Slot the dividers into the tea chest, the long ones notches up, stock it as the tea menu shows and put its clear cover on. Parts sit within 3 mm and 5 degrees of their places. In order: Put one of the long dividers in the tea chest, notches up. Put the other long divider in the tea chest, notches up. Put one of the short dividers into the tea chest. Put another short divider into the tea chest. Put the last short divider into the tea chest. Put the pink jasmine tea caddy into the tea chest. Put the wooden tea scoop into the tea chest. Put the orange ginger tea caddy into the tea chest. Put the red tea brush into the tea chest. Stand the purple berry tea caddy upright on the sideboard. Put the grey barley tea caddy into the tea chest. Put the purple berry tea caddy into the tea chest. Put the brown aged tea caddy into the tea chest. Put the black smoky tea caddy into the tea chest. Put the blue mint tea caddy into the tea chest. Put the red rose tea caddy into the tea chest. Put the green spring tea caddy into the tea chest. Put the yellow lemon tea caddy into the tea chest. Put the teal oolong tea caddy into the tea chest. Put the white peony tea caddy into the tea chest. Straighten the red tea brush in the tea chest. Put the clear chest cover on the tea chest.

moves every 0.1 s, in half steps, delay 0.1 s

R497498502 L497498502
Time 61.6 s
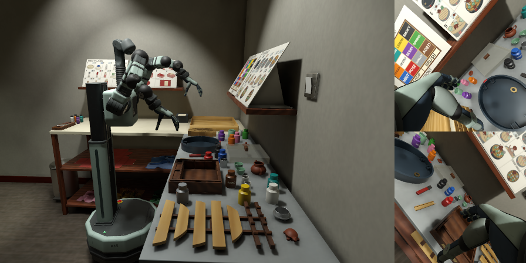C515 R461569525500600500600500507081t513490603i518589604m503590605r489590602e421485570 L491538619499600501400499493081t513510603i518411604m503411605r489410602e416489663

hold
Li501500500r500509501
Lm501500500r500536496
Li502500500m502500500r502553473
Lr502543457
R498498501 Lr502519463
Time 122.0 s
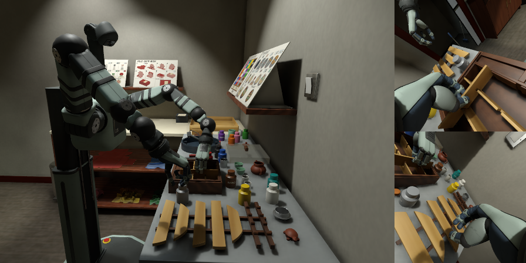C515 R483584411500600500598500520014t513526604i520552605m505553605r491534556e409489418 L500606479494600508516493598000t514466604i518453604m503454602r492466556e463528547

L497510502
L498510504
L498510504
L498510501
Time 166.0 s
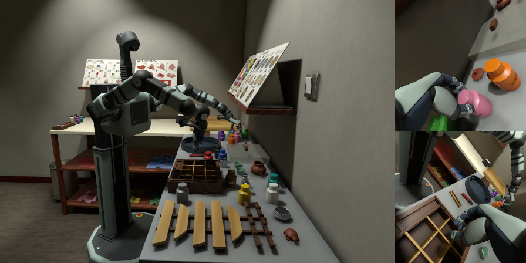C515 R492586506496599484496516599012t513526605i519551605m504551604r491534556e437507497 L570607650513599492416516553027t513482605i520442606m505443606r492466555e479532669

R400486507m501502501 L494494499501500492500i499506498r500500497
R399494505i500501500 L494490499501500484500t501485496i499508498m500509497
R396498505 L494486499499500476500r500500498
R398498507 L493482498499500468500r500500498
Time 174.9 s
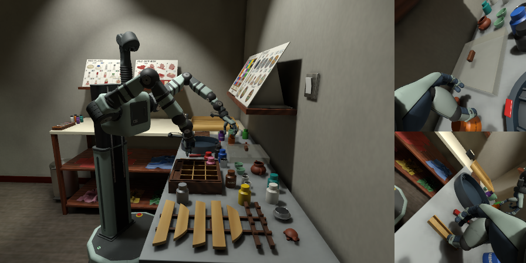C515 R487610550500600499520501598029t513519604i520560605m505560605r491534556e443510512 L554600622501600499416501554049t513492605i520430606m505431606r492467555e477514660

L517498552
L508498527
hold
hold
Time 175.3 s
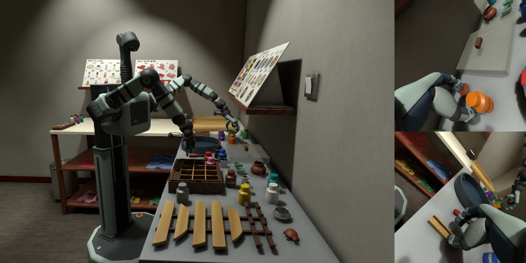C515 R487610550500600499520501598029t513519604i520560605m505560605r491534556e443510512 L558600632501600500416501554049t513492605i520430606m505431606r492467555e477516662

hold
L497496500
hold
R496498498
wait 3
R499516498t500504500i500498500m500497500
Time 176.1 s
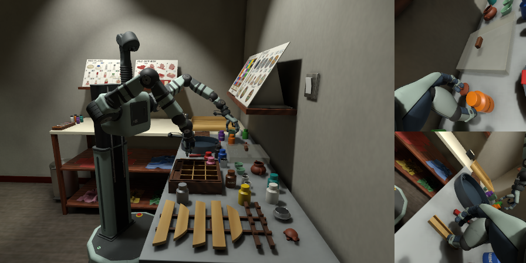C515 R487610550500600499520501598029t513519604i520560605m505560605r491534556e443509512 L558600632501600500415501553049t513492605i520430606m505431606r492467555e477515662

R499532498501498502500t500505500i500496500m500496500
R499540498t500505500m500496500e519538486 L497500500501500502500
R499536498502498499500t500505500i500496500m500496500e516536478
R499522498i500496500m500496500e510524483
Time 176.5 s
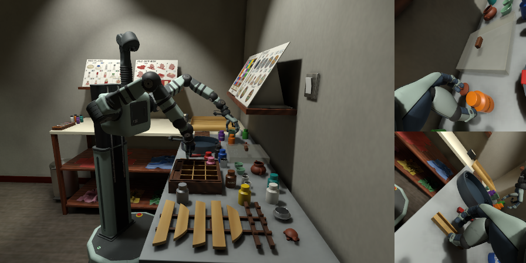C515 R487617550499600500519500598021t513523604i520557605m505556605r491534556e446516509 L558600632500600500416500553049t513492605i520430606m505431606r492467555e477515661

Rt500504500i500496500m500496500
Rt500502499i501500500m500499500
Rt500508497i500498499m500498498r500500499
Rt501513496i499496499m500495498r500500497
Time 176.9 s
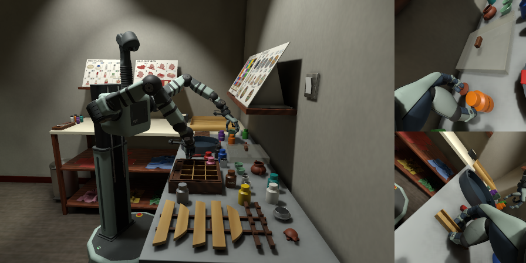C515 R487619550500600501519500598018t513525605i520555605m505555605r491534556e447517508 L558600632500600500415500553049t513492605i520430606m505431606r492467555e477515661

R498496497t501514496i499494499m500494498
R498478497i499494498r500500498
R499454498i499493498m499493497r500500498
R498434497500502500500r500500498
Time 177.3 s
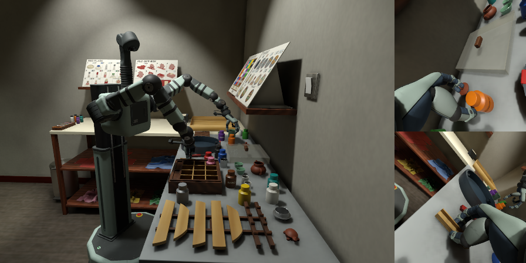C515 R487616549500600500519500598016t513527604i520555605m506555605r491534553e445513508 L558600632500600500415500553049t513492605i520430606m505431606r492467555e477515661

R494424489500508500500r500500498
R492432476500520500500
R491450464501530502500r500500498 L496496498
R488474457501536502500
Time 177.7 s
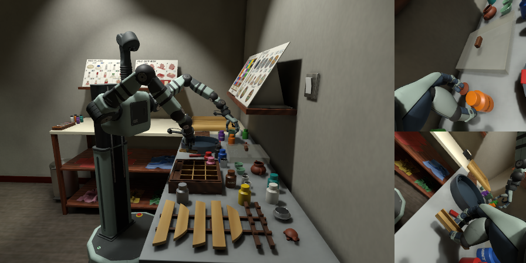C515 R486601546500600500529500596015t513527604i520555605m505554605r492534550e437502505 L558600632500600500415500553049t513492605i520430606m505431606r492467555e477515661

R488490457498538501500
R488498457498538501500r500501498
R489498456500538500500
R489498456500538500500
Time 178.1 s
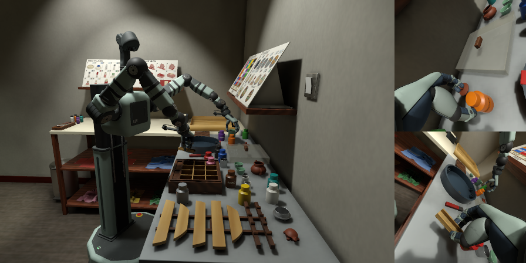C515 R484599537500600500555500584015t513527604i520555605m505554605r491534548e431498501 L558600632500600500415500553049t513492605i520430606m505431606r492467555e477515661

R488500457500538500500
R487500455498538501500r500501499
R488498457498538501500
R488498457500538500500
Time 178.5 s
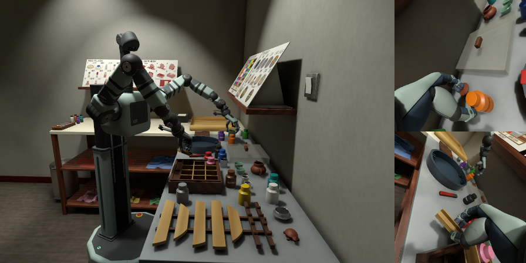C515 R482599528499600500576500565015t513527604i520555605m505554605r491535547e426494499 L557600632500600500415500553049t513492605i520430606m505431606r492467555e477515661

R488500457500538500500
R488498457500538500500
R488500457500538500500
R488500457500538500500
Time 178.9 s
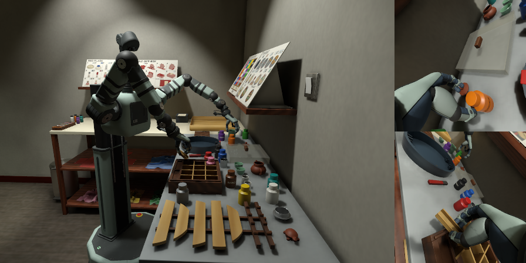C515 R480599519500600501592500540015t513527604i520555605m505554605r491536547e423492498 L557600632500600500415500553049t513492605i520430606m505431606r492467555e477515661

R488498457498538501500
R488500457498536501500
R489504458499534498500
R489510468500528500500
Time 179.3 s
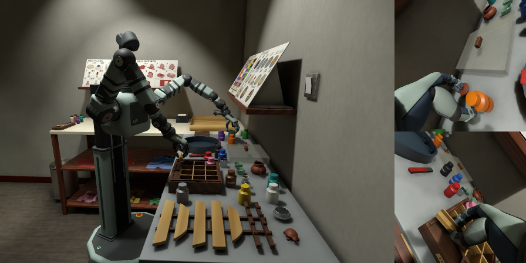C515 R478599509500600501599500513015t513527604i520555605m505554605r491536547e421490499 L557600632500600500415500553049t513492605i520430606m505431606r492467555e477515661

R493514480500518500500
R496510491
hold
hold
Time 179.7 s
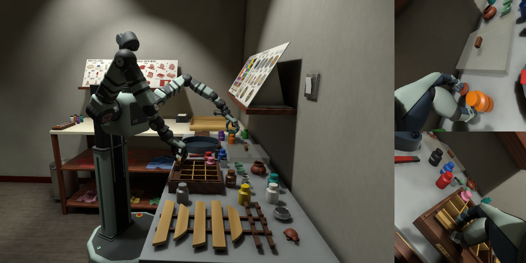C515 R477602506500600501600500502015t513527604i520555605m505554605r491536547e422491499 L558600632500600500415500553049t513492605i520430606m505431606r492467555e477515661

hold
R497502502500502500500
R495506504498504501500
R495508504498504504500
R496508505500504503500
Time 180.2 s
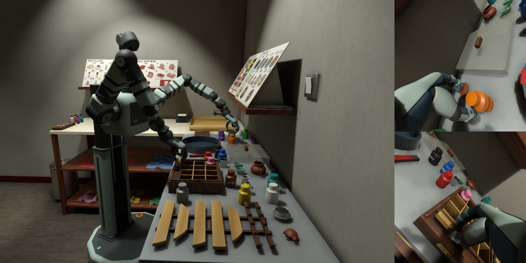C515 R477603506499600500600501500015t513527604i520555605m505554605r491536547e423491501 L557600632500600500415500553049t513492605i520430606m505431606r492467555e477515661

R495510504498504501500
R496510501
R497508500500500500500
R497508500
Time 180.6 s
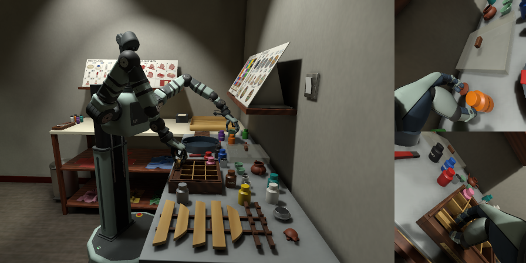C515 R477605507498600499600502498015t513527604i520555605m505554605r491536547e426493502 L557600632500600500415500553049t513492605i520430606m505431606r492467555e477515661

R497510500
R497508500
hold
R497498500
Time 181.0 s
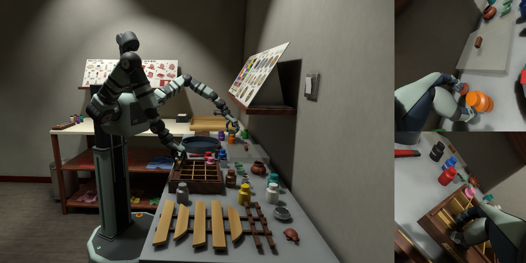C515 R477606507498600499600502498015t513526604i520554605m505554605r491536547e427494502 L557600632500600500415500553049t513492605i520430606m505431606r492467555e477515661

hold
hold
hold
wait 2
R498498497t500507498i500496499m500497499 L497512500t500497500i500502500m501504500
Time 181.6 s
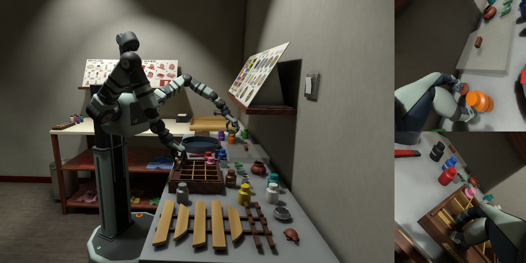C515 R477606507498600499600502498015t513526604i520554605m505554605r491536547e426493502 L557600632500600500415500553049t513492605i520430606m505431606r492467555e477515661

Rt500501500i500499500m500499500 L498526497t500496500i500504500m501506500
R497496500t500499500i500501500m500501500 L498532497t500496500
L499530498t500496500i500505500m500506500
R497498500t500500499i500501500m500501500 L497518500499498498500t500496500i500505500m500506500
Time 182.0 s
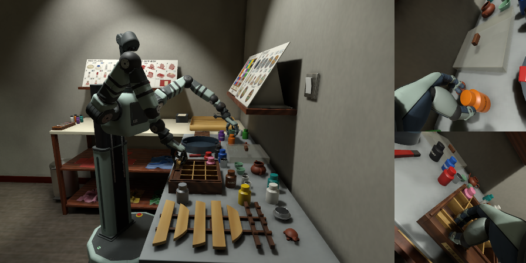C515 R477606507498600499600502498019t513524604i520556605m505556605r491536547e426493502 L558606632500600500415500553039t513487605i520434606m506437606r492467555e480519661

R497496500t500499500i500501500m500501500 Lt500496500i500506500m500506500
R497486500t500496500i500504500m500504500 Lt500495500i500507500m500506500
R496476498t500494500i500505500m500505500r500499504 Lt500495500i500507500m500507500
R494466492t500495500i500503500r500498506 Lt500495499i500507499m500502499
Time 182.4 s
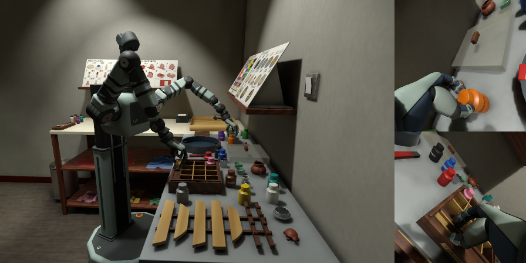C515 R477603507498600499600502498026t513521604i520559605m505559605r491535547e424491503 L558607632500600500415500553028t513483605i520442606m506444606r492467555e480519661

R490464480m500501500r500499507 Lt500498500i500503500m500503499
R476470451 Lt500492499i500504499m499505498
R461476422r500500503 L497494500t501487497i499506498m499507497r500499498
R453486407 L496476498t501483496i499508498m499508497r500500497
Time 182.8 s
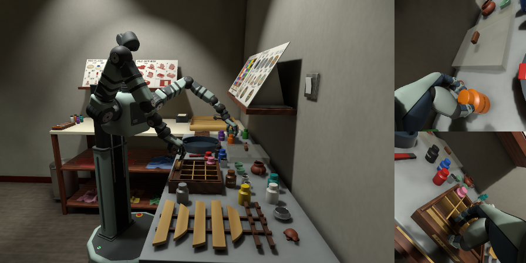C515 R472597497498600500600502498029t512518604i520560605m505560605r491534554e414488496 L558607632500600500415500553026t513483605i520444606m505445606r492466554e480519661

R451494404 L498452497t501483496i499507498m500508497
R452498406 L496428495r500500498
R456498411 L492414489t501484496r500500498
R463500428498502501500 L478420464500502500500r500500498
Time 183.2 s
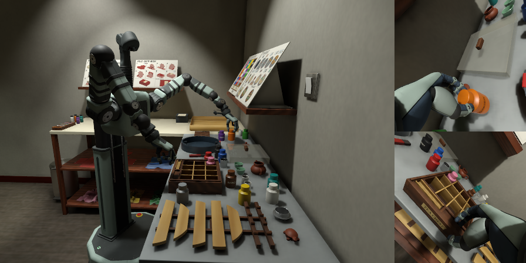C515 R462596477498600500600502499029t512518604i520560605m505560605r492534555e401489482 L557593631501600500415501553025t513482605i520444606m505445606r492466551e475512661

R473500450 L466436438
R485500474 L459458418500502500500r500500498
L455478406500504500500e495472474
L450492400e503478470
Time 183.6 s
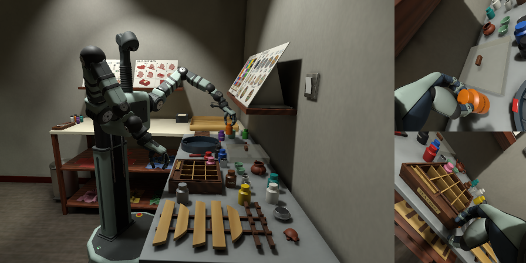C515 R459596471498600500600502498029t512518604i520560605m505560605r492534555e397490480 L549584614501600500416501554025t513482605i520444606m505445606r492466549e472503656

L449498398r500499499e507478462
L449498398500502500500e511478454
L448498397498504501500
L448496397498504501500
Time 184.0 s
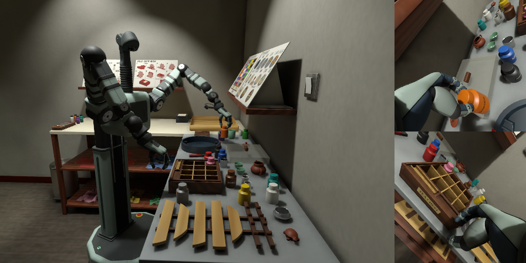C515 R459596471498600500600502498029t512518604i520560605m505560605r492534555e398490480 L539584592500600500417500556025t513482605i520444606m505445606r492465548e473498647

L449498398r500499499
L450498400500502500500
L449498398
L447498399499504498500
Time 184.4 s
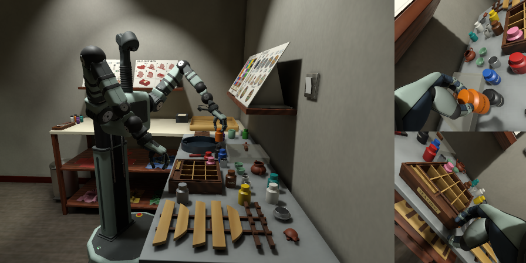C515 R459596471498600500600502498029t512518604i520560605m505560605r492534555e398490480 L528584570500600500418500557025t513482605i520444606m505445606r492464547e475493631

L447498399
R498498501 L450498400498502501500
L450498400498502501500
L450498400
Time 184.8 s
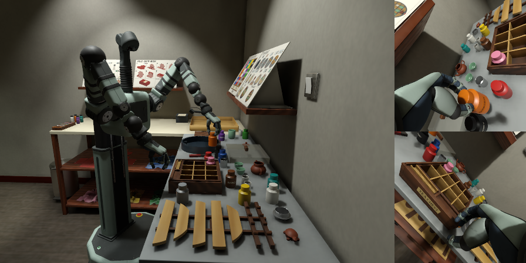C515 R459596471498600500600502498029t512518604i520560605m505560605r492534555e398490480 L518584548500600499419500559025t513482605i520444606m505445606r492464547e473491613

L450498400499504498500
L450500403
L451500404e486516421
L454510412498502501500e489522426
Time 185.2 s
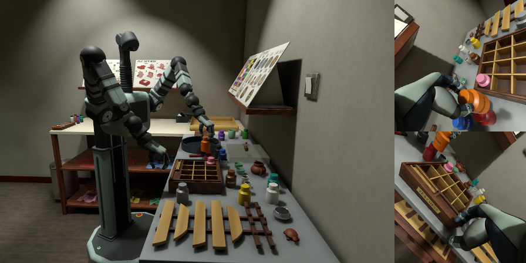C515 R459596470498600500600502498029t512518604i520560605m505560605r492534555e398490480 L507584526501600499420501560025t513482605i520444606m505445606r492464547e469492594

L463520423e487526430
L475530449500502500500e494528445
L485534474
L494522492
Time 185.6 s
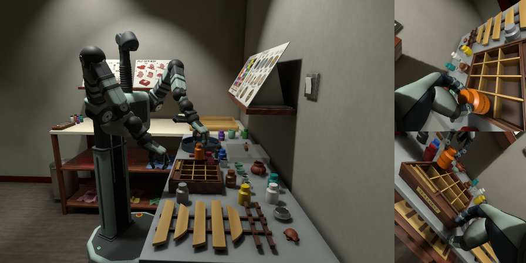C515 R459596470498600500600502498029t512518604i520560605m505560605r492534555e398490480 L501590514500600499421500561025t513482605i520444606m505445606r492464547e468497582

hold
Li498508498m500507498r500499500
hold
hold
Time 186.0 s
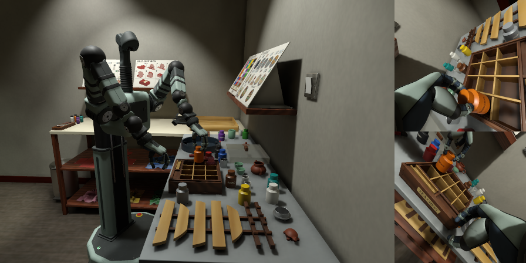C515 R459596471498600500600502498029t512518604i520560605m505560605r492534555e398490480 L501592513500600499421501561025t513482605i520444606m506445606r492464547e468498582

hold
R500498503
R501498504 L501498504
hold
hold
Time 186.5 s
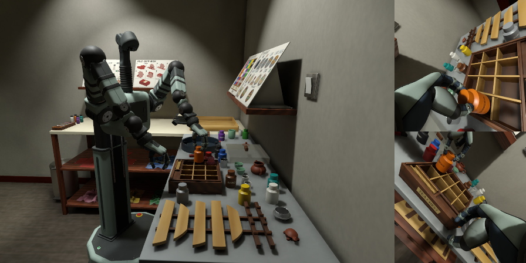C515 R459596471498600500600502498029t512518604i520560605m505560605r492534555e398490480 L501591514500600499421501561025t513482604i519444606m506444606r492464547e468498582

hold
L502504503499500498500
L505508504499500496500
R500498503 L502514503
L500518503
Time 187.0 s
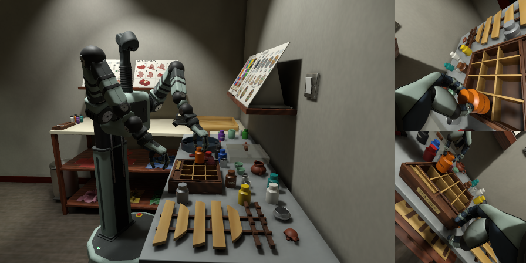C515 R459596471498600500600502498029t512518604i520560605m505560605r492534555e398490480 L502593514502600499421502561025t513482604i519444606m506444606r492464547e468499581

L500526503
L500534503
L498536501
L500536503
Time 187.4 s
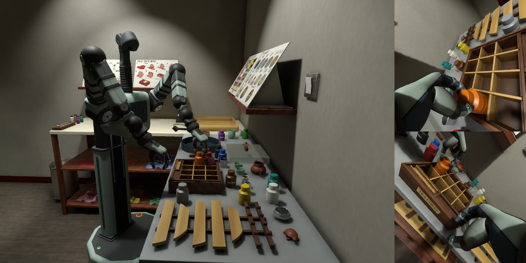C515 R459596471498600500600502498029t512518604i520560605m505560605r492534555e398490480 L502600514502600499421502561025t513482604i519444606m506444606r492464547e470503578

L500526503
L498516504
hold
hold
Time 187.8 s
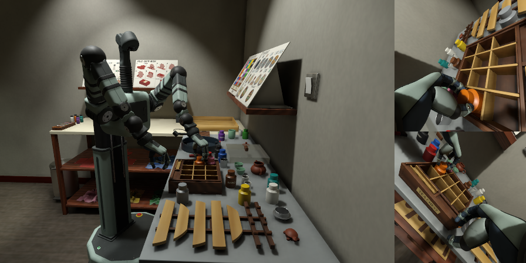C515 R459596471498600500600502498029t512518604i520560605m505560605r492534555e398490480 L502605514502600499421502561025t513482604i519444606m506444606r492464547e471505577

L498500501
hold
R501498504500498500500 Lt501488498i500507498m500506498
R502500513500494500500 Lt500496499i500502499m500502499
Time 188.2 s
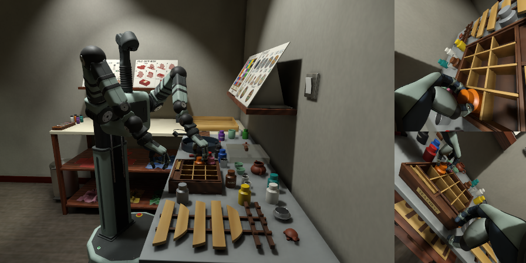C515 R459596471498600500600502498029t512518604i520560605m505560605r492534555e398490480 L502605514502600499421502561025t513482605i520444606m506444606r492464547e471505576

R506500528499488498500 L500500503t500501500i500499500m500499500
R513502548499478498500
R519504566500470500500 L499494506i499499500m500499500
R522506573500464500500 L500480510t500501500i499499500m500499500
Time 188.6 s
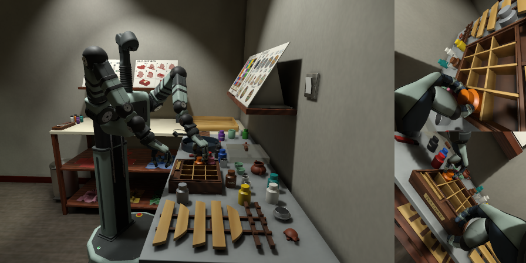C515 R462597480498600499599502513029t512518604i520560605m505560605r492534555e401490481 L502605514502600499421502561029t513484605i520442606m506443606r492464547e471505577

R522506576502462499500 L504466519500496500500t500503500i500497500m500497500
R522504576502464499500 L511462549500488500500t500506500i500492500m500492500r500501502
R521504574500464500500 L520468580498482501500t500508500i500490500m500489500r500501504
R522506576500464500500 L526482598498480501500i500491500m500491499r500501504
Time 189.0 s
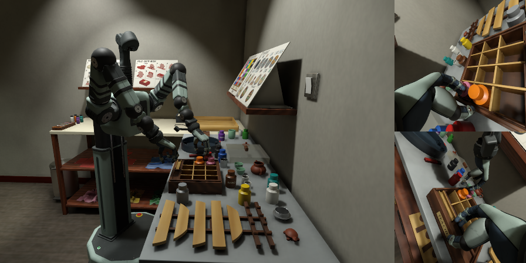C515 R467598495498600499592502540029t512518604i520560605m505560605r492534555e409492484 L505598523502600499417502555041t513489605i519435606m506435606r492464549e471499584

R523506578502464499500 L528494604500478500500t500503500i501495500r500501505
R523506575502464499500 L528500604501476502500t500500499r500501504
R522506573502464499500 L528500604501476502500t500499500r500501503
R521506574502464499500 L528500604500476500500r500501502
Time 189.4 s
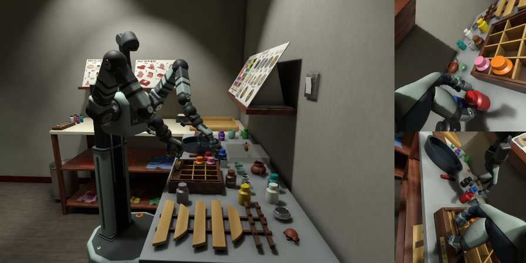C515 R472600511499600499577501563029t512518604i520560605m505560605r492534555e418494488 L511597545501600499408502540048t513491604i520430606m506430605r492466554e473494597

R521504574502464499500 L528498604500478500500i500500499
R521504574502464499500 L528498604501478502500e515496566
R521506574502464499500 L527498602501476502500e513500568
R521506574502464499500 L528500601500476500500e509500566
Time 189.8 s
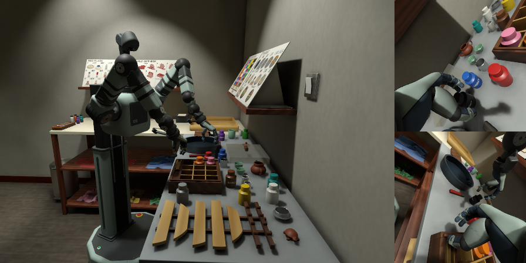C515 R477601527499600500557501582029t512518604i520560605m505560605r492534555e427497494 L517597568501600499403501523048t513491605i520430605m506430605r492466555e476493611

R521506574502464499500 L528500601500478500500e505502566
R519506573500464500500 L527500602500478500500e503504568
R521506572499464498500 L527498602500476500500e500506567
R522506573502464499500 L527498602500476500500e497508567
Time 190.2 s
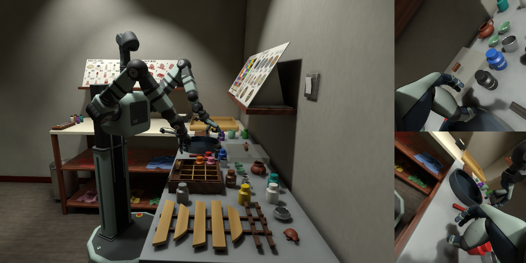C515 R482603543500600499533501594029t512518604i520560605m505560605r492534555e436502503 L524597590501600499400501506048t513491605i520430605m506430605r492466555e476493627

R521506574502464499500 L527498602503478500500e493510565
R519506573502464499500 L527498600503478500500
R518508571502464499500 L525498601500476500500
R519512568502464499500 L525498601500476500500
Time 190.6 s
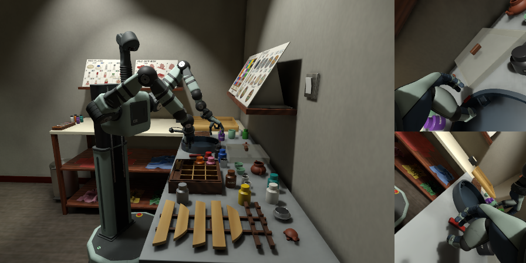C515 R487605557500600500509500600029t512518604i520560605m505560605r492534555e442507510 L529597609501600500400501492048t513491605i520430605m506430605r492466555e474495638

R518518564502466499500e534556525 L525498601500476500500
R513524545502476499500e528554507 L528498601500478500500
R507526522502488499500e519542498 L527498600500478500500
R500516507e510524497 L527498600502476499500
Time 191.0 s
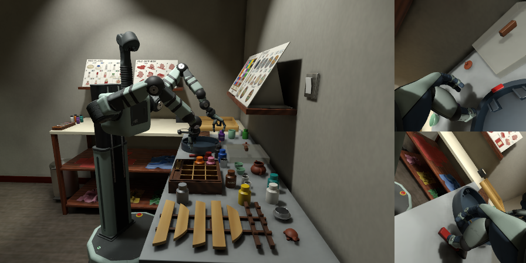C515 R491610569500600500487500599029t512518604i520560605m505560605r492534555e449520515 L536597634500600499404500472048t513491605i520430605m506430605r492466555e470499653

L524498599500476500500e499510518
R497500500 L525500596501478502500e508498491
L522504586500480500500e518494471
L517508562502486499500e521500472
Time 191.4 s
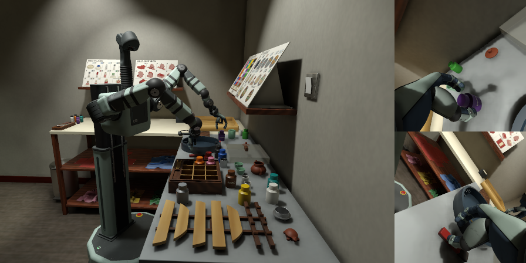C515 R491611570500600500487500599029t512518604i520560605m505560605r492534555e450520515 L542598655500600499410499457048t513491605i520430605m506430605r492466555e470499652

L509510538502492499500e518508487
L502506519
L498502504500498500500
L497498500
